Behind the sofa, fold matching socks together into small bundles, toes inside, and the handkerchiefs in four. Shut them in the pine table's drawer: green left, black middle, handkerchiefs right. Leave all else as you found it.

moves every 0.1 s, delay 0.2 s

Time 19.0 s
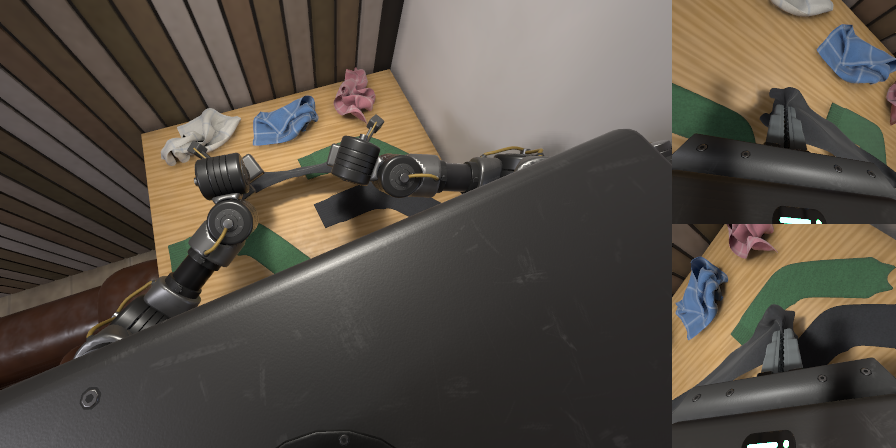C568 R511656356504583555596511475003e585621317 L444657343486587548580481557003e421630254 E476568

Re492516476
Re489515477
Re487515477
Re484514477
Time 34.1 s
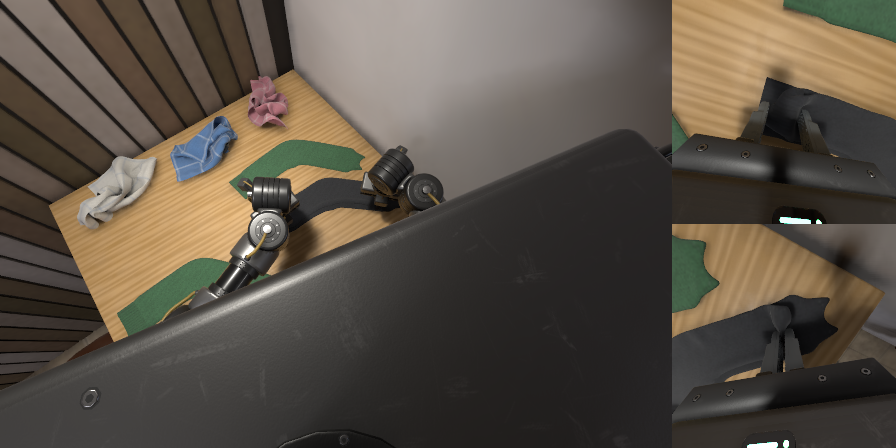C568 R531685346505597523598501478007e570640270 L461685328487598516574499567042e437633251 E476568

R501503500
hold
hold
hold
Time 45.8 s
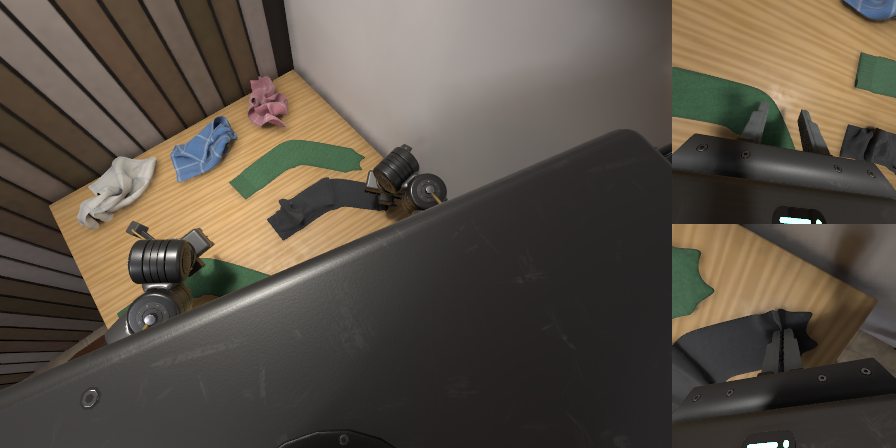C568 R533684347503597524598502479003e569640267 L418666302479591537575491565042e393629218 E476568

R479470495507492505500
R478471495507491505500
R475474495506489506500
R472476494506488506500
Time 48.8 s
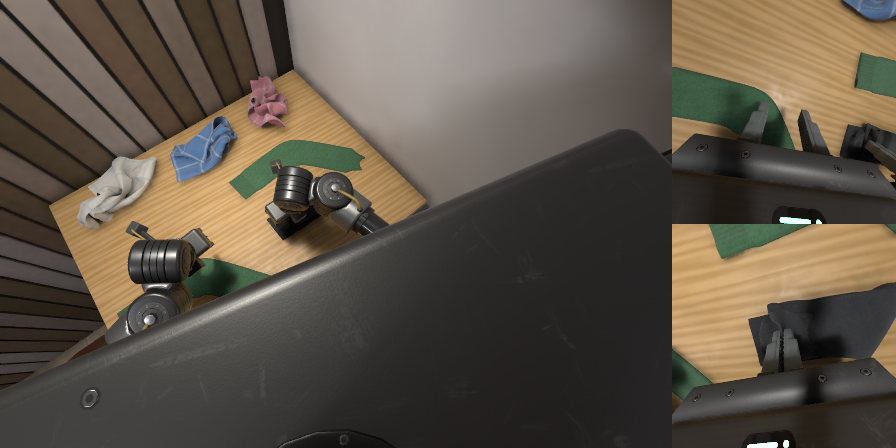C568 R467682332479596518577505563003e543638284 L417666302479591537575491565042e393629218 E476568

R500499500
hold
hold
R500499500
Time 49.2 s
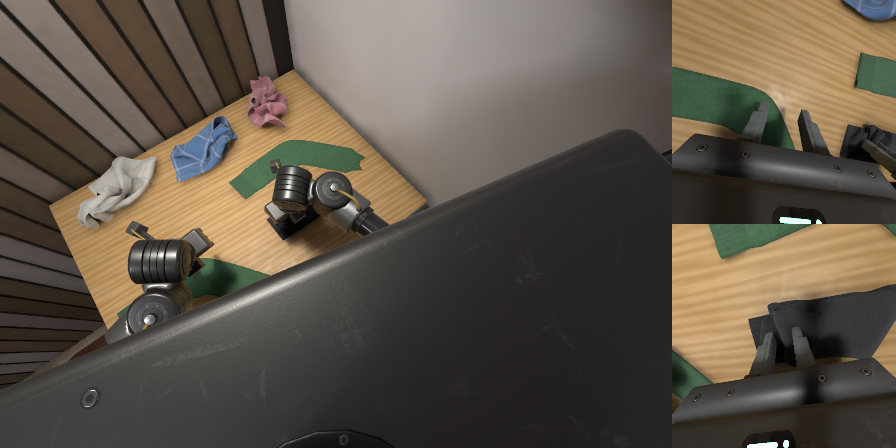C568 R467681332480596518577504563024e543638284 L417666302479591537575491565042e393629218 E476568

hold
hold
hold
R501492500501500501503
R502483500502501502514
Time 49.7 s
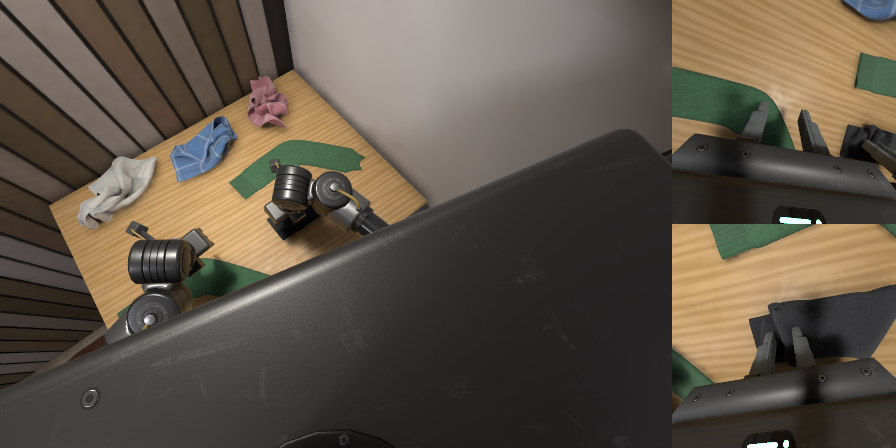C568 R467681332480596518577504564024e543638284 L417666302479591537575491565042e393629218 E476568

R507476504501503503500
R514475509500507503508
R522482516497510502500
R528490521495512501505
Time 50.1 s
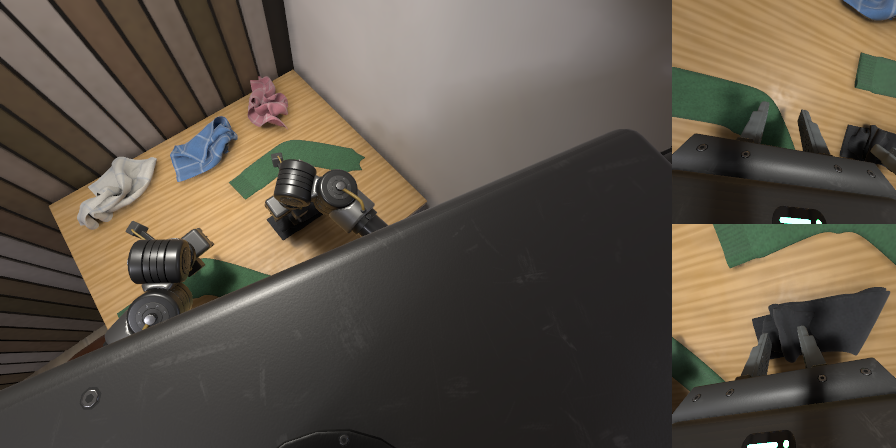C568 R471672334477595521581507559045e541639278 L417666302479591537575491565042e393629218 E476568

R531497523494514500500
R529498522495513500500
R519499515498509500500e504501502
Re511502504
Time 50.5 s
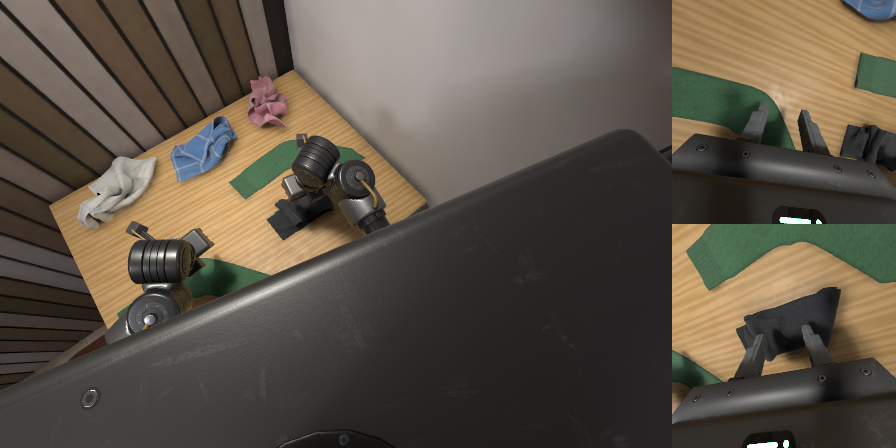C568 R481670342479596517589511545050e536638274 L417666302479591537575491565042e393629218 E476568

R502500501e514503505
R500500500500500500500e511502505
R506502505499503501503e507501502
R516505514497508502500e500500499
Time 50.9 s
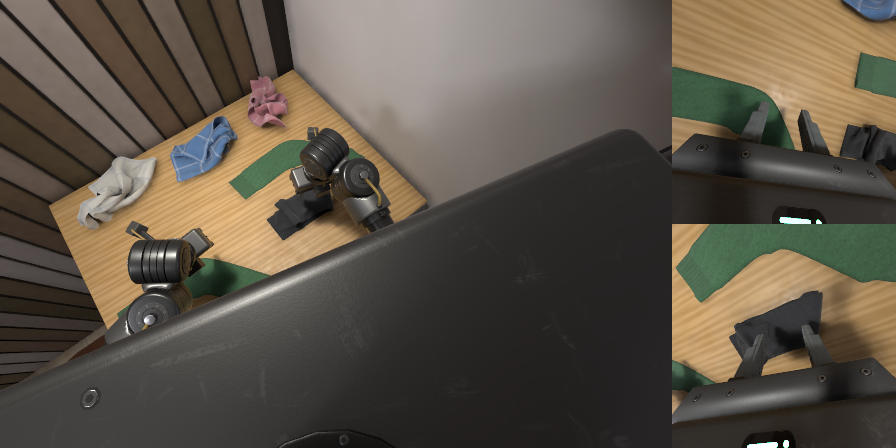C568 R483670344479596517590512541050e540639275 L417666302479591537575491565042e393629218 E476568

R522508518497510503500
R519509516497509503500
R512508510498506502500
R506504504
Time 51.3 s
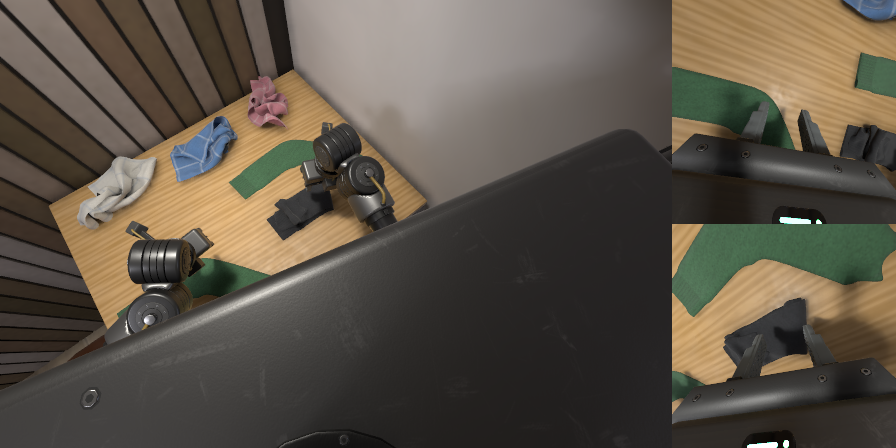C568 R490673350478596516594517530053e538638275 L417666302479591537575491565042e393629218 E476568

R502501501500501500500
hold
hold
R499504499
R499509498500501500500
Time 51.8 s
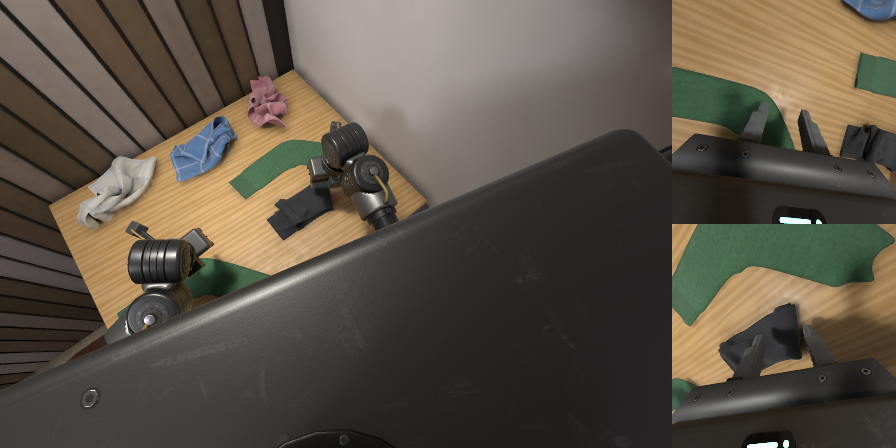C568 R492674351477596516595518527053e538638275 L417666302479591537575491565042e393629218 E476568

R498515497500502500500
R498517497500502499500
R499516497500502499500
R499512497
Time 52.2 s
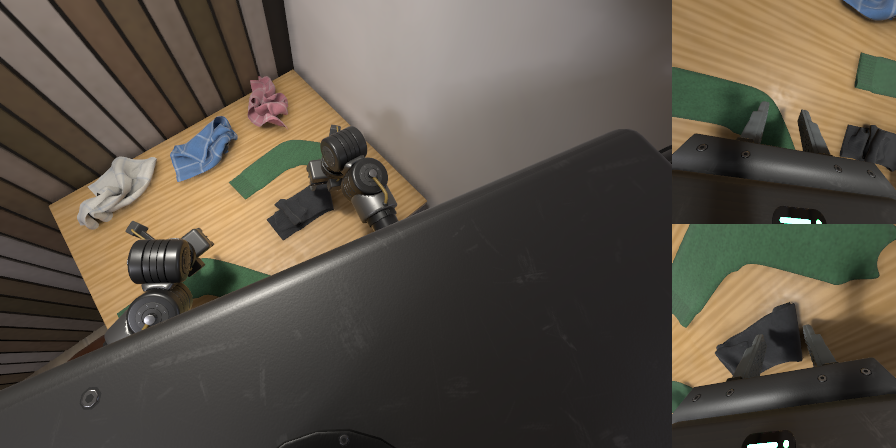C568 R491678350478596516595518526053e541639274 L417666302479591537575491565042e393629218 E476568

R499507498
hold
hold
hold
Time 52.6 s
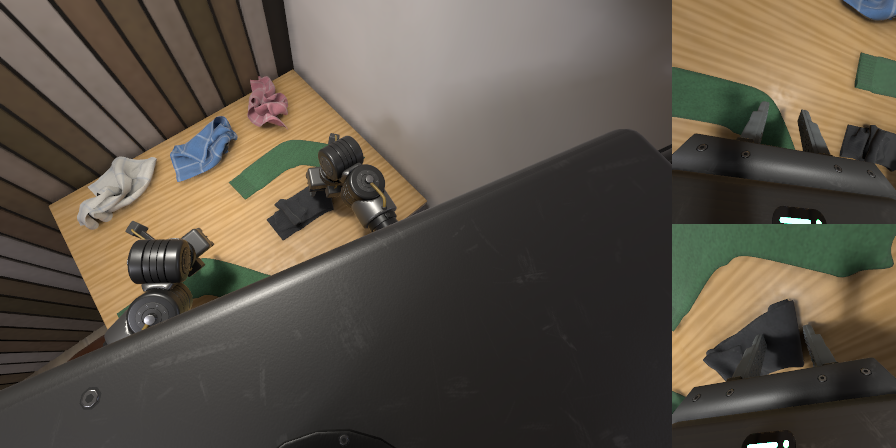C568 R491682349479596516596517524053e542639274 L417666302479591537575491565042e393629218 E476568

R500500501
R500501501
R500502501
R499503500
hold
R500502500
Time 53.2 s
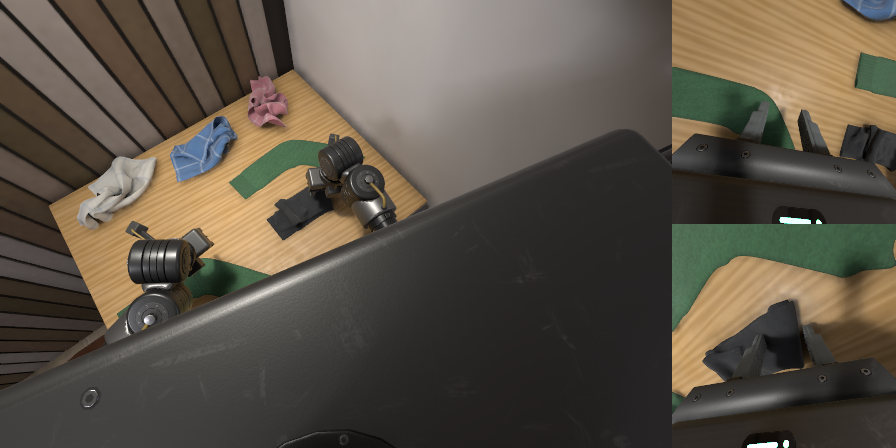C568 R491683349479596516595517524053e542639274 L417666302479591537575491565042e393629218 E476568

R500503501
hold
R500502500500500500493
hold
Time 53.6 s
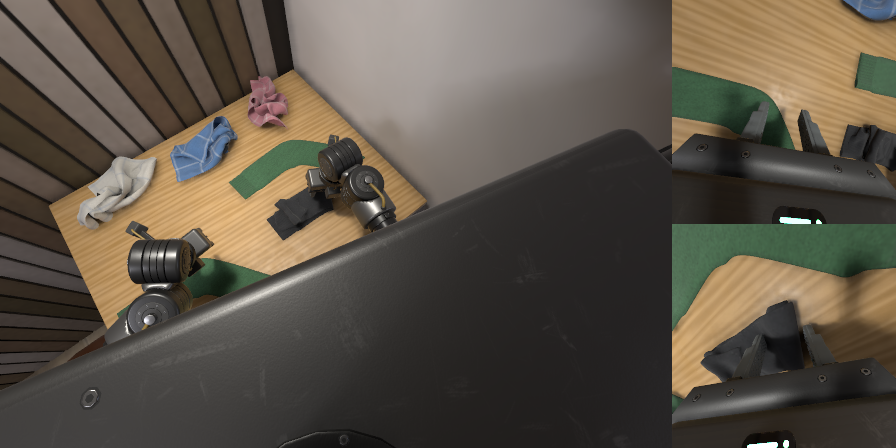C568 R490684350479596516596517524053e542639275 L417666302479591537575491565042e393629218 E476568

hold
hold
R500500500500500500493
hold
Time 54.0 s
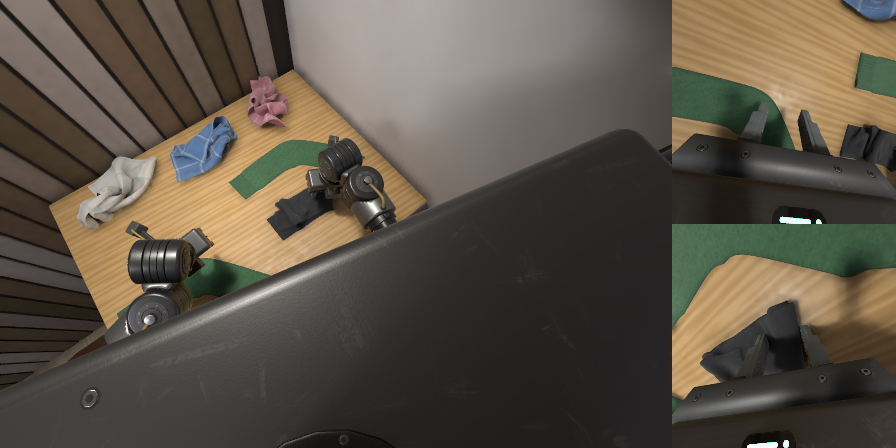C568 R490684349479596516596517524046e542639275 L417666302479591537575491565042e393629218 E476568

R499501500
R499502501
R500502501500500500490
R500502501500500500490
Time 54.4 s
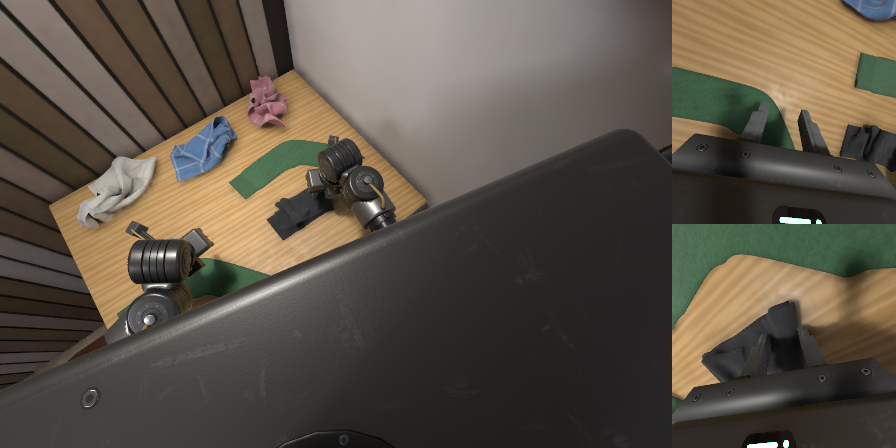C568 R490685350479596516595517524039e542639275 L417666302479591537575491565042e393629218 E476568

R499503500500500500504
R499503500
R500502500500500500496
R500502500
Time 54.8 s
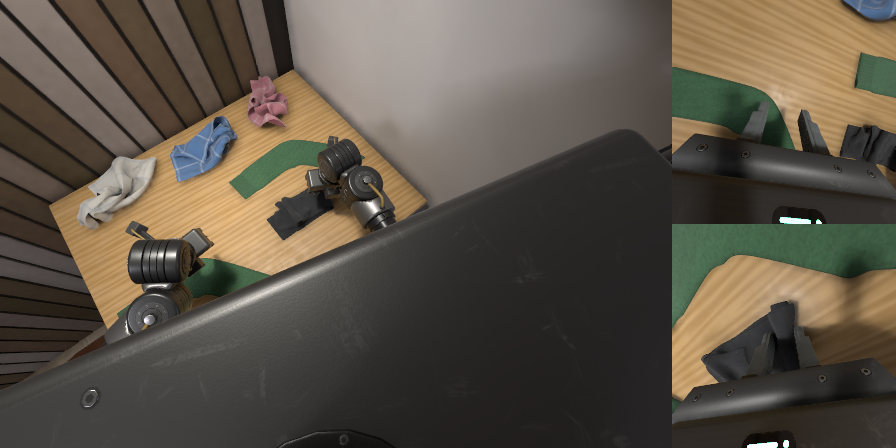C568 R490686350479596516595517524029e542639275 L417666302479591537575491565042e393629218 E476568

hold
R500502500
hold
R501503500
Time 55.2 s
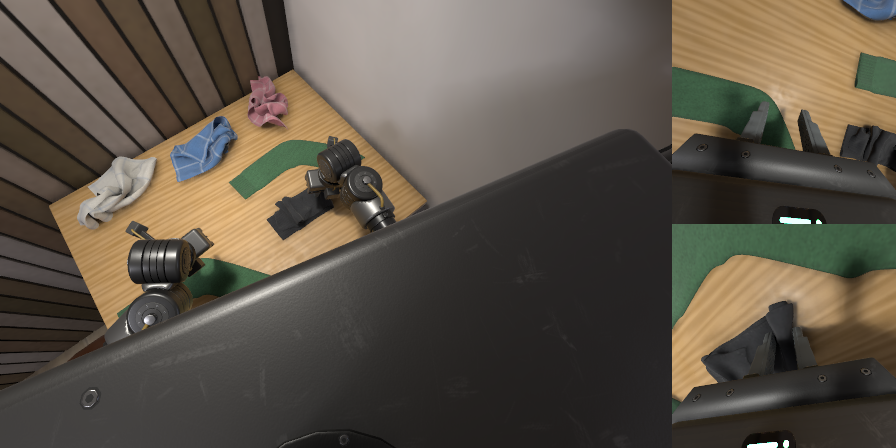C568 R490686350478596516595517524025e542639275 L417666302479591537575491565042e393629218 E476568

R501503500500500500492
hold
hold
hold
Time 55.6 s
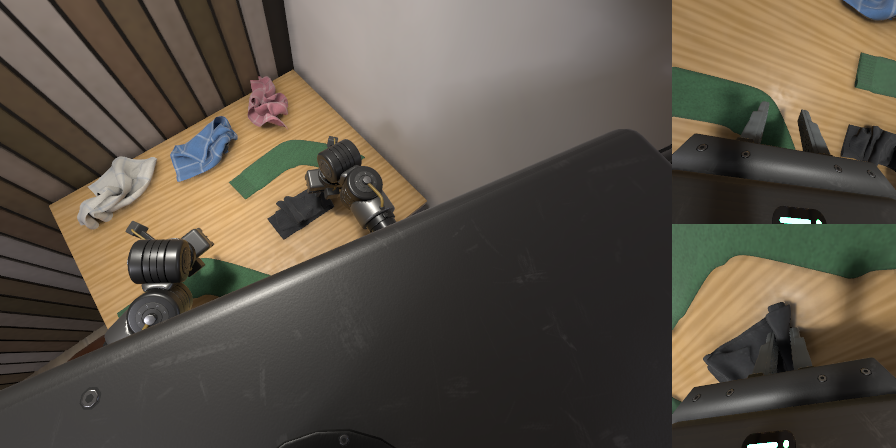C568 R490686350478596516595518524018e542639275 L417666302479591537575491565042e393629218 E476568

R501503500500500499492
hold
hold
hold
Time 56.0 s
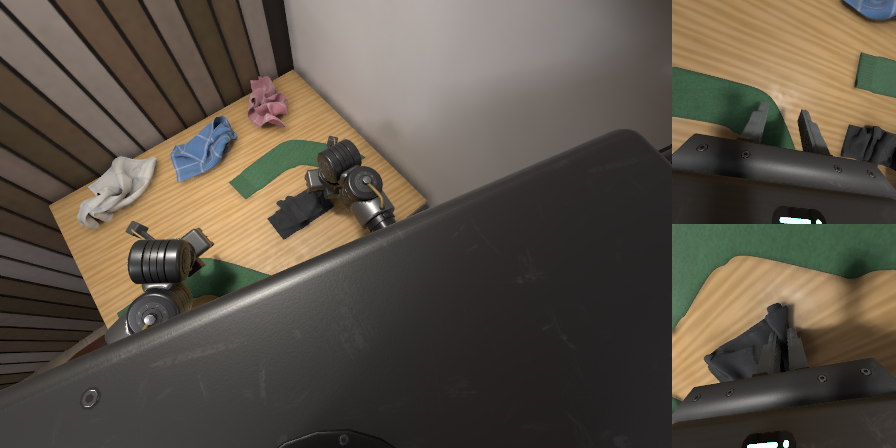C568 R489686350478596517595517525012e542639275 L417666302479591537575491565042e393629218 E476568

R502504500499500499496
hold
R502503499
hold
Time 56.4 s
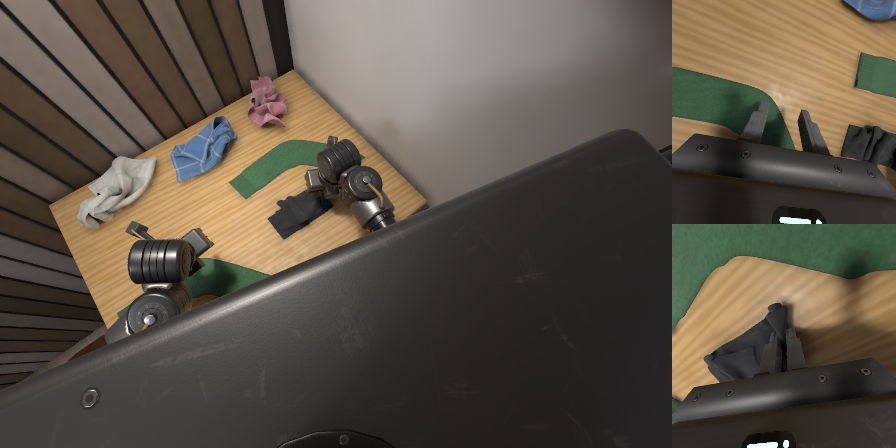C568 R490685350478596516595517524009e542639275 L418666302479591537575491565042e393629219 E476568

R501504499
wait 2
R502503500500500500500
hold
R501504499
hold
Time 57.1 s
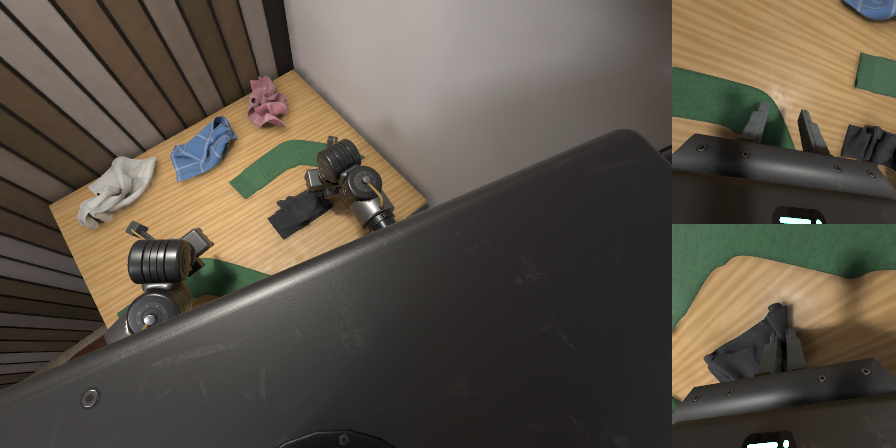C568 R490685350478596516595518524009e542639275 L417666302479591537575491565042e393629218 E476568

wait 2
R502503499
hold
R501504500
hold
R501503499
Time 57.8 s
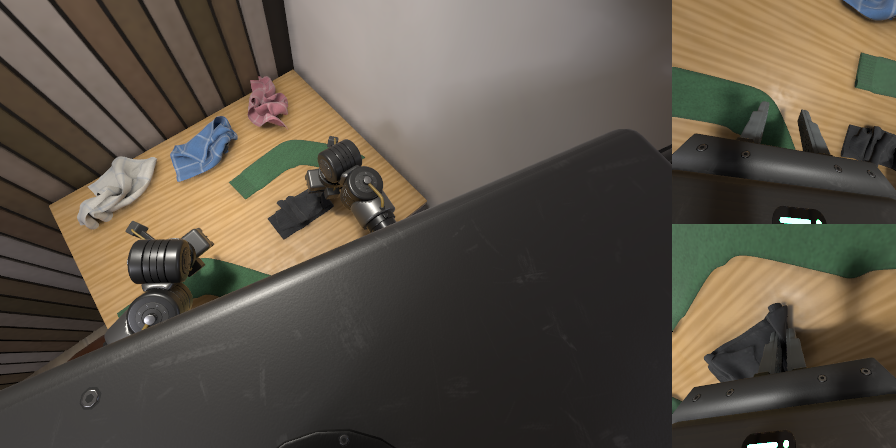C568 R490685350478596517595518524009e542639275 L417666302479591537575491565042e393629218 E476568

hold
hold
R501504500
hold
hold
R501503499
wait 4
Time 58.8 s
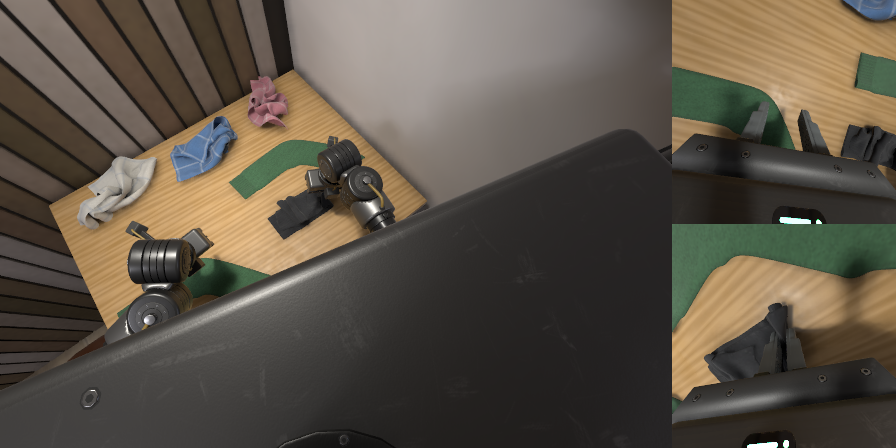C568 R490686350478596517595518524009e542639275 L417666302479591537575491565042e393629219 E476568

R501504500
hold
hold
R501503499
hold
hold
R501504500
hold
R501503500
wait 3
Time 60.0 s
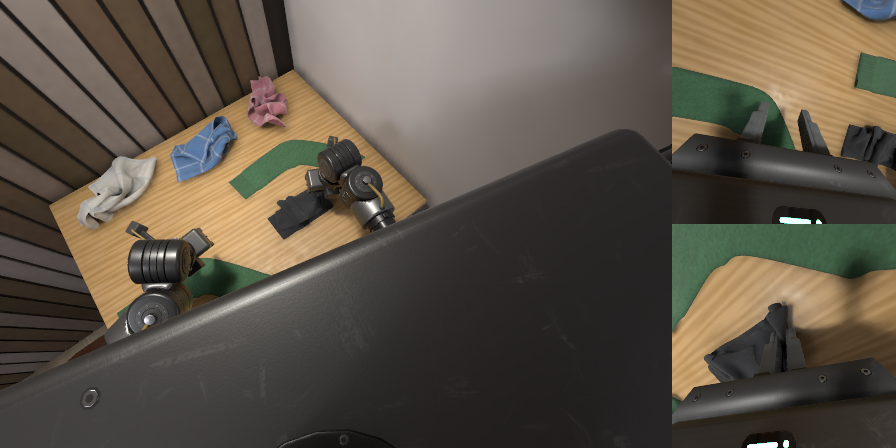C568 R489686350478596517595518524009e542639275 L417666302479591537575491565042e393629218 E476568

R501504499
hold
hold
R501503500
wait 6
R501504499
hold
hold
R501503500
hold
hold
hold
hold
R500498499500500499500
R499493498501499499500
R496486496502497499500
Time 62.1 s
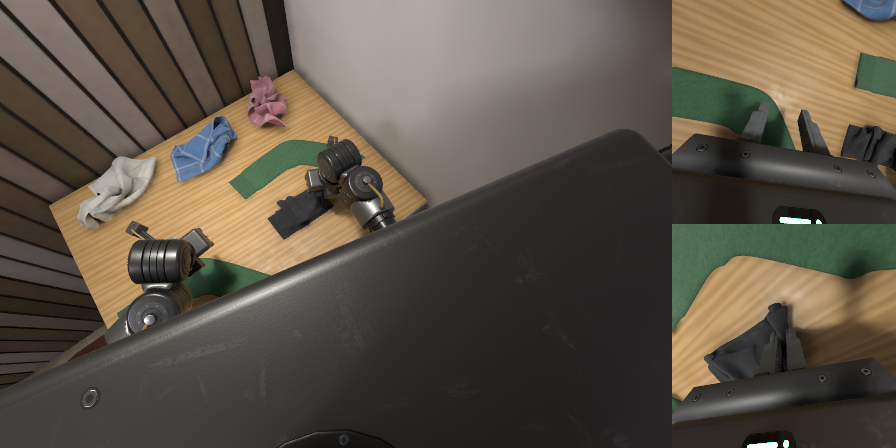C568 R489685350478596516595518524008e542639275 L417666302479591537575491565042e393629218 E476568

R494482494503495499500
R492480493504493499500
R491481492504493498500
R490482491503492498500
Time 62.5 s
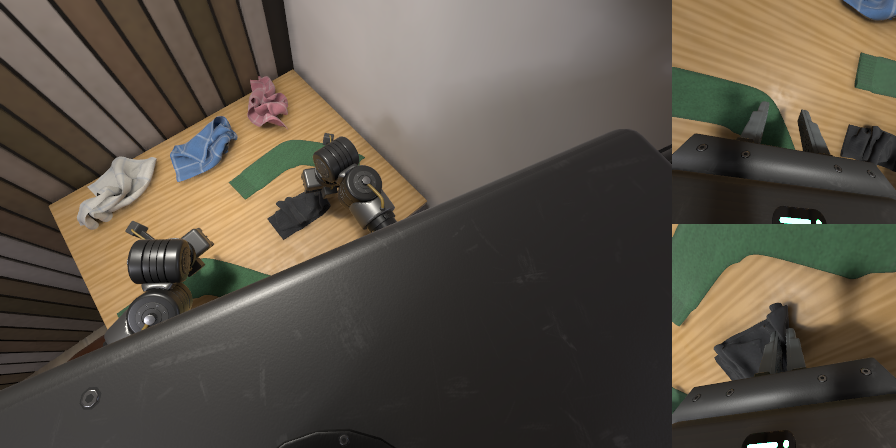C568 R487678347478596520594515532008e544639275 L417666302479591537575491565042e393629218 E476568

R488484491503491498500
R487486489503490498500
R486487488504490497500
R486489487505489497500
